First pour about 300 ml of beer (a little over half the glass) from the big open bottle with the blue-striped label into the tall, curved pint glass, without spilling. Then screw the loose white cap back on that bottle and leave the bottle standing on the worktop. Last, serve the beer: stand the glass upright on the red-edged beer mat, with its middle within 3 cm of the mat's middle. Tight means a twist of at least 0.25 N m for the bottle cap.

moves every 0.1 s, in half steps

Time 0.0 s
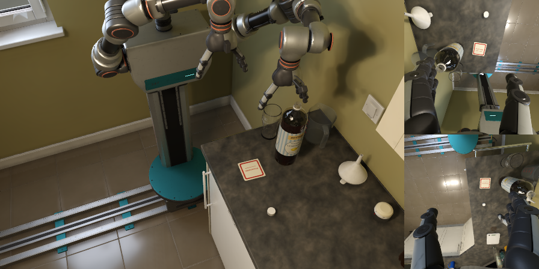C550 R506679472500600500595500532126t500425645i523574647m500574647r477574647e429648498 L556706462500600500405500468126t500576645i523426647m500426647r477426647e576665541

hold
B500499503
B500498512
B500495525
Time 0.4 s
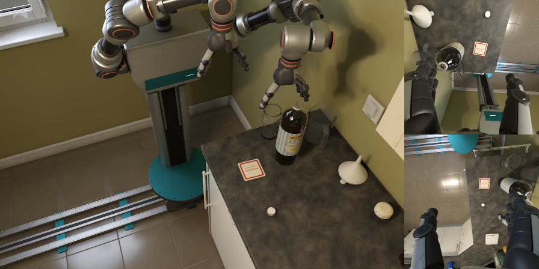C550 R507679473500600500594500534126t500425645i523574647m500574647r477574647e430648498 L557706463500600500406500466126t500576645i523426647m500426647r477426647e576665542

B500493537
B500490548
B499489557
B499487565
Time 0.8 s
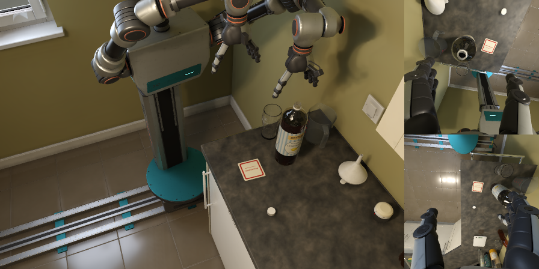C550 R519679482500600500587500549126t500425645i523574647m500574647r477574647e437648495 L571706481500600500413500451126t500576645i523426647m500426647r477426647e576665559

B499486571
B497485575
B496485576
B495485576
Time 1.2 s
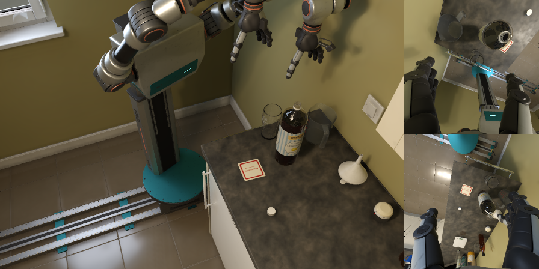C550 R532679500500600500574500567126t500425645i523574647m500574647r477574647e450648493 L583706510500600500426500433126t500576645i523426647m500426647r477426647e570665587

B494486574
B494487569
B495489563
B495491555
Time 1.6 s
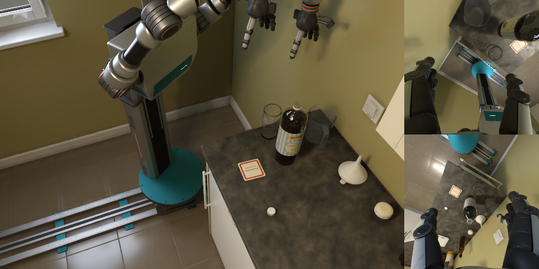C550 R539679519500600500559500581126t500425645i523574647m500574647r477574647e461648496 L587705540500600500441500419126t500576645i523426647m500426647r477426647e559665613

B495493545
B496494534
B497496522
B498499510
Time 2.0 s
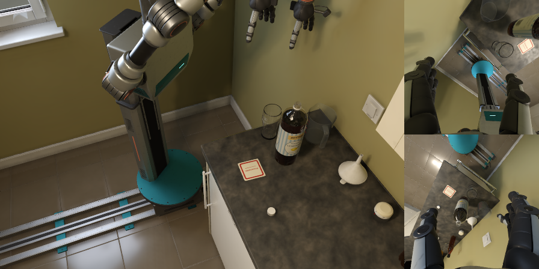C550 R541679529500600500551500586126t500425645i523574647m500574647r477574647e466648498 L587705554500600500449500414126t500576645i523426647m500426647r477426647e550665626

hold
hold
hold
hold
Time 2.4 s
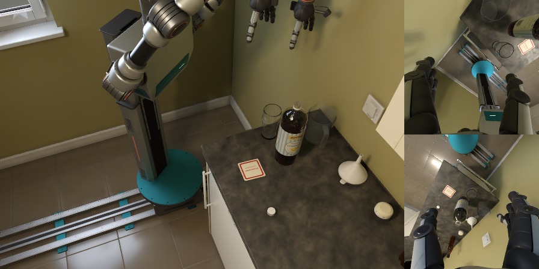C550 R542679528500600500551500586126t500425645i523574647m500574647r477574647e466648498 L587706553500600500449500414126t500576645i523426647m500426647r477426647e550665626

hold
hold
R500508500e500508500 L500508500e500508500
R502524499e500524500 L502524499e500524500
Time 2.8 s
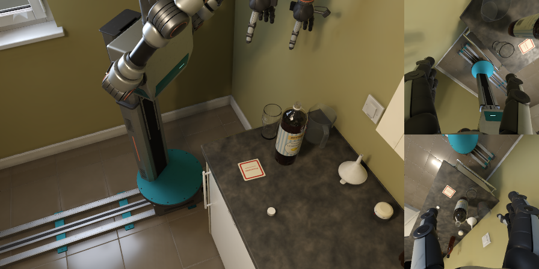C550 R541680529500600500551500586126t500425645i523574647m500574647r477574647e466649498 L587706553500600500449500414126t500576645i523426647m500426647r477426647e550666626

R502540499e500538500 L502540499e500538500
R502548499e500542497 L500548500e501544502
R500548500e499542496 L500548500e503544503
R498542501e500540497 L500542500e501542502
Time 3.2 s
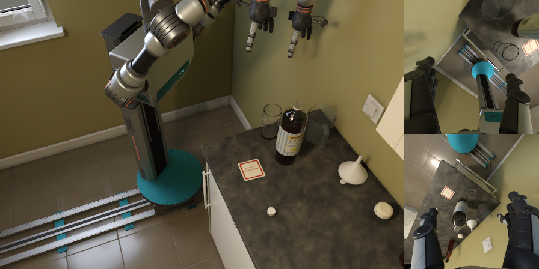C550 R542691529500600500551500586126t500425645i523574647m500574647r477574647e466657498 L587717553500600500449500414126t500576645i523426647m500426647r477426647e551675626

R498530501e501540504 L500530500e497536497
R500514500e501526507 L500514500e497520497
hold
hold
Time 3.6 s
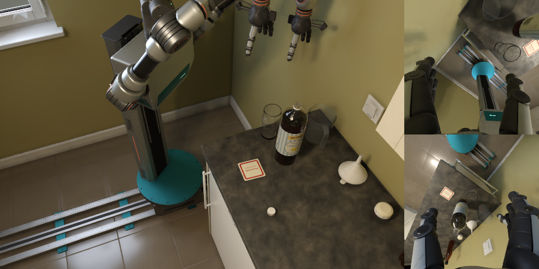C550 R542694529500600500551500586126t500425645i523574647m500574647r477574647e466663499 L587720553500600500449500414126t500576645i523426647m500426647r477426647e550680626

hold
hold
R502510487500496500500t500502500i500498500m500498500r500498500
R504520473500490500500t500508500i500492500m500492500r500492500
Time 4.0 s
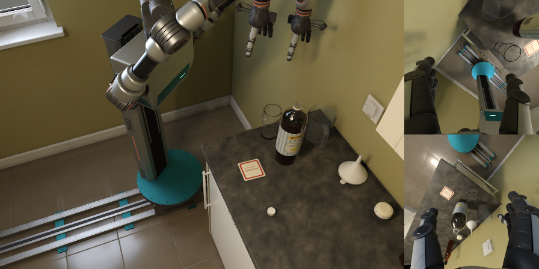C550 R542694528500600500550500587126t500425645i523573647m500573647r477573647e466663497 L587720553500600500449500414126t500576645i523426647m500426647r477426647e550680626

R504532455500482500500t500512500i500488500m500488500r500488500
R503544439500476500500t500511500i500489500m500489500r500489500
R507554425500472500500t500508499i500490499m500490499r500490499e493514430
R508560420500470500500t500507499i500489499m500489499r500489499e494518429
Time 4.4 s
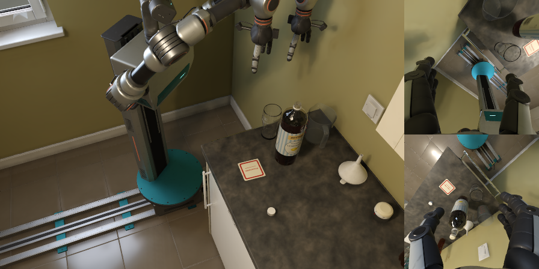C550 R543705513500600500532500595101t500439645i523557647m500557647r477557647e465665485 L587720553500600500449500414126t500576645i523426647m500426647r477426647e550680626

R508562417500468500500t500506500i500489500m500489500r500489500e495524426
R508562417500466500500t500507500i500488500m500488500r500488500e496530427
R508562417500466500500t500507500i500487500m500487500r500487500e497532432
R508562417500468500500t500509500i500488500m500488500r500488500e497536434
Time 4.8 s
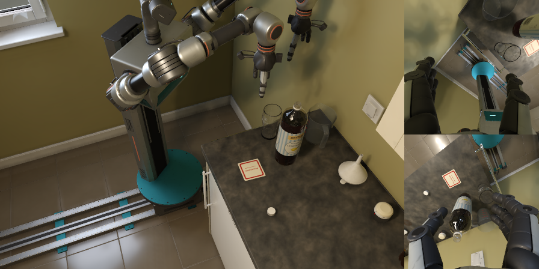C550 R545719495500600500507500600079t500446645i523542646m500543646r477543646e465671469 L587720553500600500449500414126t500576645i523426647m500426647r477426647e550680626

R508562417500468500500t500509500i500488500m500488500r500488500e496538437
R508564417499468498500t500510499i500495500m500495500r500495500e498540442
R508564417499468498500t500510499i500495500m500495500r500495500e497542444
R508564417500468500500t500510500e498544449
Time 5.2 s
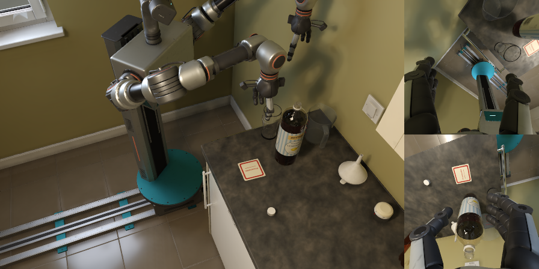C550 R546731479500600500485500599062t500455645i523535647m500535647r477535647e464680455 L587720553500600500449500414126t500576645i523426647m500426647r477426647e550680626

R508564417500468500500t500511500i500498500m500498500r500498500
R508564420499468498500t500505500i500496500m500496500r500496500
R509566421499470498500t500501500i500499500m500499500r500499500
R509566421497470500500t500502500e501544467
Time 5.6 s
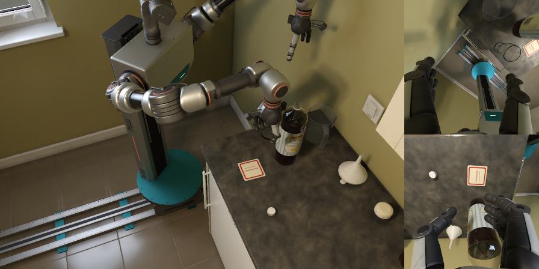C550 R548748459500600501459499591052t500462645i523532647m500532647r477532647e464691445 L587720553500600500449500414126t500576645i523426647m500426647r477426647e550680626

R509568421498470501500t500503500i500501500m500501500r500501500e504544473
R508570423500470500500e502548472
R509572424499472498500e501548473
R507572425499472498500e505548478
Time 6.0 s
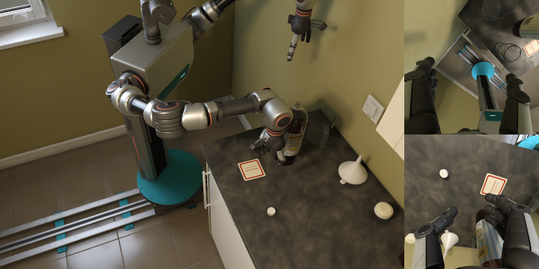C550 R550763442500600500440500580050t500465645i523532647m500532647r477532647e464701439 L587720553500600500449500414126t500576645i523426647m500426647r477426647e550680626

R508574430499472498500e507550481
R510576431499474498500e511552485
R510578431499476498500e511554488
R511580436500478500500e516554497
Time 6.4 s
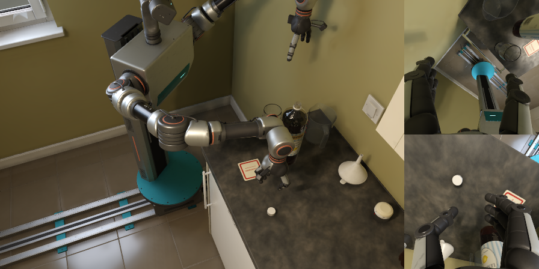C550 R552780426500600501426500567050t500465645i523532647m500532647r477532647e466713436 L587720553500600500449500414126t500576645i523426647m500426647r477426647e550680626

R509574443500480500500
R507564449499482498500
R506546464499486498500
R503530476499490498500
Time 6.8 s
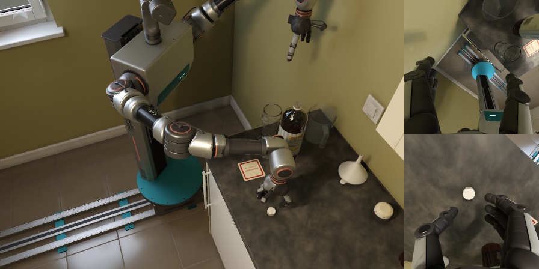C550 R553792417500600501418499557050t500465645i523532647m500532647r477532647e470723436 L587720553500600500449500414126t500576645i523426647m500426647r477426647e550680626

R502514487
R502504496
hold
hold
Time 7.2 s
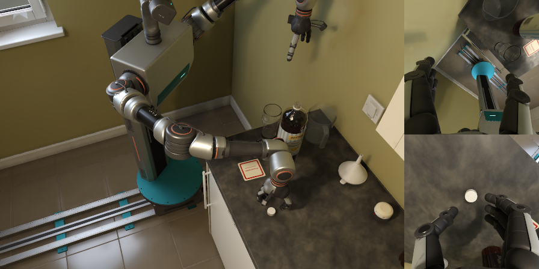C550 R554794416500600500417500556050t500465645i523532647m500532647r477532647e471725437 L587720553500600500449500414126t500576645i523426647m500426647r477426647e550680626

R500510500t500502500i500498500m500498500r500498500
R501522502t500504500
R503536500t500502500i500499500m500499500r500499500
R503546500
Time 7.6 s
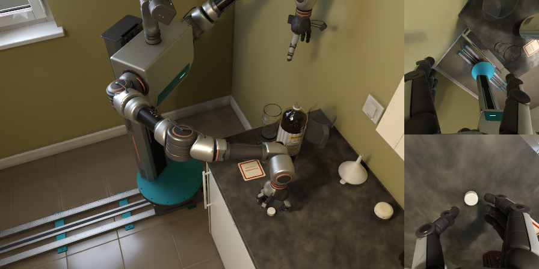C550 R554799416500600500417500556046t500467645i523531647m500531647r477531647e471728437 L587720553500600500449500414126t500576645i523426647m500426647r477426647e550680626

R503544500e507516505
R502536499
R500528500
R498522501
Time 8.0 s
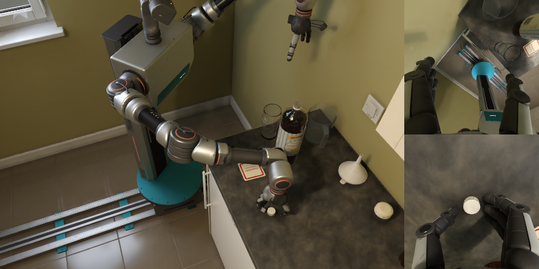C550 R554807416500600500417500556046t500467645i523531647m500531647r477531647e473731437 L587720553500600500449500414126t500576645i523426647m500426647r477426647e550679626

R500510500
hold
R502506499
hold
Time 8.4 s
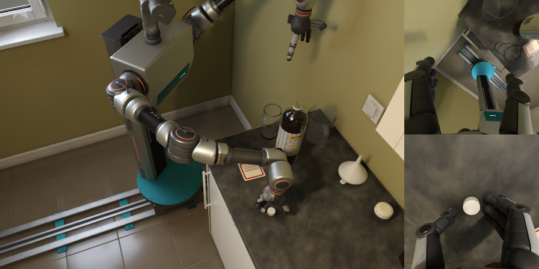C550 R554807416500600500417500556046t500467645i523531646m500531646r477531647e473732438 L587720553500600500449500414126t500576645i523426647m500426647r477426647e550679626

Rt500503500i500497500m500497500r500497500
Rt500508500i500492500m500492500r500492500
Rt500512500i500488500m500488500r500488500
Rt500512500i500488500m500488500r500488500
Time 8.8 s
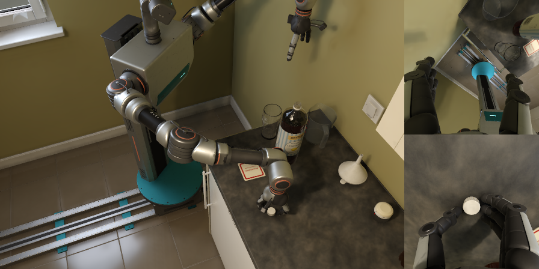C550 R554807416500600500417500556032t500474645i523524647m500523647r477523647e473732438 L587720553500600500449500414126t500576645i523426647m500426647r477426647e550679626

Rt500509498i500496499m500496499r500496499
Rt500518494i500492498m500492498r500492498
Rt500520492i500491497m500491497r500491497
Rt500515494i500492498m500490497r500492498
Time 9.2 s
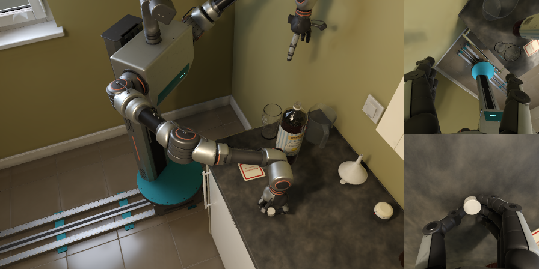C550 R554807416501600500417500556020t500482643i523518645m500520646r477514644e473732437 L587720553500600500449500414126t500576645i523426647m500426647r477426647e550679626

Rt500512496r500496499
Rt500510496i500494498m500492498r500499500
Rt500509497i500495499r500501501
R498502501t500509497i500496499r500502500
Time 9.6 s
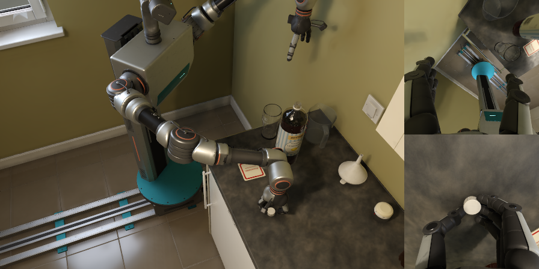C550 R554807416500600500417500556020t500482644i523518645m500520646r477512644e473732438 L587720553500600500449500414126t500576645i523426647m500426647r477426647e550679626

R500490500t500508497r500502500
R500472500
R496444501t500504499i500498499m500494498r500503501
R493422504
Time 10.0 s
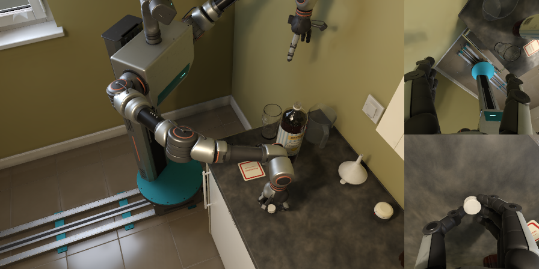C550 R554801416500600500417500556021t500481644i523518646m500520646r477514644e471729437 L587720553500600500449500414126t500576645i523426647m500426647r477426647e550679626

R484408509e475442490
R475400516500498500500t500505499i500497500m500493499e467432486
R467396520t500506498r500499500
R464398520t500507498i500496499m500492498
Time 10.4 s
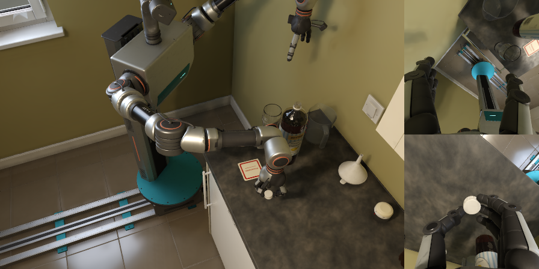C550 R548777419501600500417501555022t500481644i523518646m500520647r477515645e464716433 L587720553500600500449500414126t500576645i523426647m500426647r477426647e550680626

R463400521501498502500t500508498
R463400521i500495499m500491498r500498500e463442497
R458402525501498502500i500496499r500499500
R454404529t500507498m500492498
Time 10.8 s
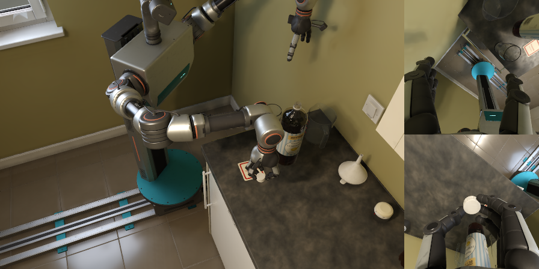C550 R539756425501600500416501554021t500481645i523518646m500520647r477514645e455704431 L587720553500600500449500414126t500576645i523426647m500426647r477426647e550680626

R446410533501498502500t500506498i500497499m500494498r500501500
R438418535501496502500t500505498m500495498e445456494
R436432536t500504499i500498500r500502501e442460494
R439446536501498502500t500503499i500498499m500494498e448470494
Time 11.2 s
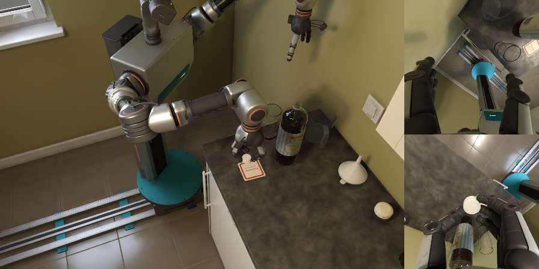C550 R526739432501600500415501553022t500481645i523518646m500520647r477515645e442695430 L587720553500600500449500414126t500576645i523426647m500426647r477426647e550680626

R454462529
R470476517
R485490507t500503499i500499500r500501500
R497498503501498502500m500495499
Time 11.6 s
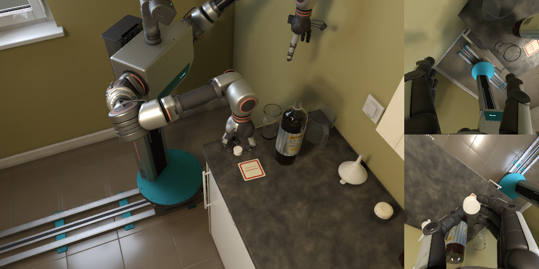C550 R520734436501600500415501552022t500480645i523518646m500520646r477516646e436692429 L587720553500600500449500414126t500576645i523426647m500426647r477426647e550680626

hold
hold
B500499499
B496494492
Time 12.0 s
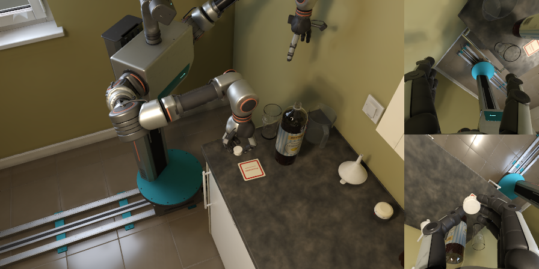C550 R520734435500600500415500552022t500480645i523518646m500520647r477516646e436692429 L587720553500600500449500414126t500576645i523426647m500426647r477426647e550680626

B488486480
B479475466
B473465454
B468457445
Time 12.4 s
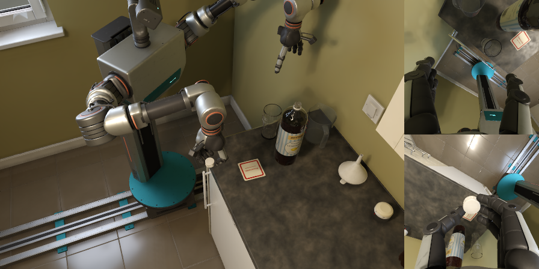C550 R496734424500600500420500560022t500480645i523518646m500520647r477516646e411692425 L574721535499600500441499419126t500576645i523426647m500426647r477426647e543680610

B466451439
B468447436
B472447438
B476451443
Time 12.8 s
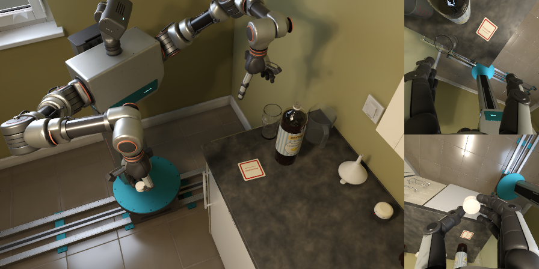C550 R441734402501600500432500574022t500480645i523518646m500520647r477516646e359692419 L538720496500600500427500432126t500576645i523426647m500426647r477426647e524680576

B481457450
B487466461
B492477474
B497490488
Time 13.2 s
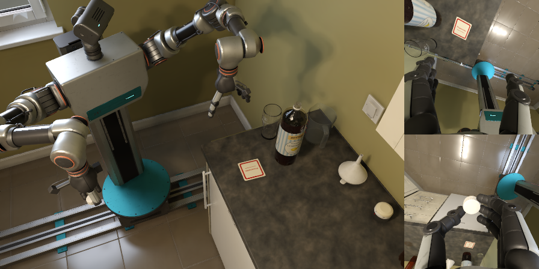C550 R403735391501600500442500582022t500480645i523518646m500520647r477516646e326692419 L511720471501600500419501442126t500576645i523426647m500426647r477426647e509680554

hold
hold
hold
hold
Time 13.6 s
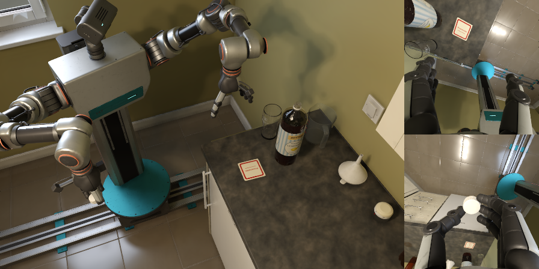C550 R406734392500600500442500582022t500480645i523518646m500520647r477516646e326692419 L514720473500600500419500442126t500576645i523426647m500426647r477426647e509680554

hold
hold
hold
hold
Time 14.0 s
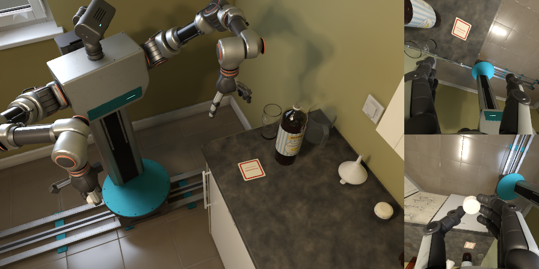C550 R405735391500600500442500582022t500480645i523518646m500520647r477516646e325692419 L513720472500600500419500442126t500576645i523426647m500426647r477426647e509680553

hold
hold
L500504500502498499500
L508520503506492492500
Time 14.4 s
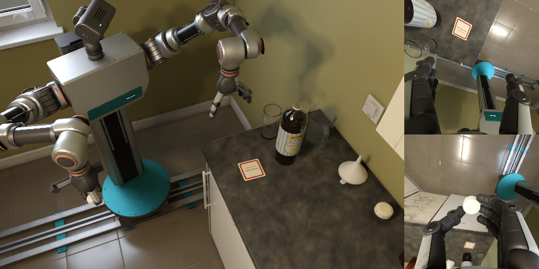C550 R405734391500600500442500582022t500480645i523518646m500520647r477516646e325692419 L513721472501600501420501441126t500576645i523426647m500426647r477426647e509680553

L522544510513484484500e505510490
L538568517519474476500e511520485
L549586524523466465500e512526480
L559596529524462454500e513530476
